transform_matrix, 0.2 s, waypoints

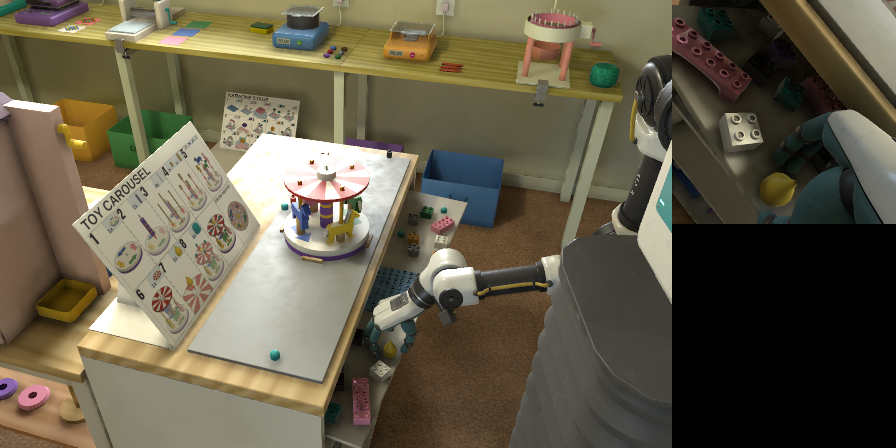R 368 -285 710, 0 0 -100, 99 13 0, 43, tips 15 18 124, 24 75 126, 6 76 125, -10 40 66, -21 40 59. Base. Camera 426 590 1652, 5 -81 -58, -100 -7 0
matrix: -0.130 0.991 0.005 0.368 0.991 0.130 0.003 -0.285 0.003 0.005 -1.000 0.710; gripper: 0.043; thumb: 0.015 0.018 0.124; index: 0.024 0.075 0.126; middle: 0.006 0.076 0.125; ring: -0.010 0.040 0.066; little: -0.021 0.040 0.059
base: 0.000 0.000 0.000

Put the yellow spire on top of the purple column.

matrix: -0.130 0.992 0.004 0.367 0.992 0.130 0.003 -0.284 0.003 0.005 -1.000 0.710; gripper: 0.037; thumb: 0.015 0.023 0.124; index: 0.024 0.069 0.125; middle: 0.006 0.071 0.125; ring: -0.010 0.041 0.066
